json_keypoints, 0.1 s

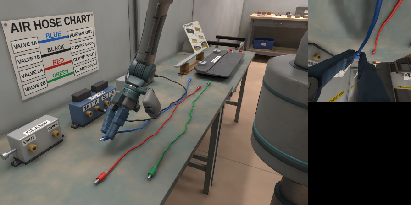R 439 449 921, -19 69 -70, -98 -11 16, 13. Base. Camera -148 726 1346, 71 -56 -44, -62 -79 0
{"arm": {"points": [461.9, 365.7, 1004.7, 455.5, 450.4, 918.3, 422.9, 446.8, 923.6]}, "base": [0.0, 0.0, 0.000]}

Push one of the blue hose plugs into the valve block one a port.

{"arm": {"points": [463.6, 354.4, 1018.3, 466.6, 438.9, 932.6, 446.8, 440.0, 935.3]}, "base": [0.1, 0.0, 0.000]}
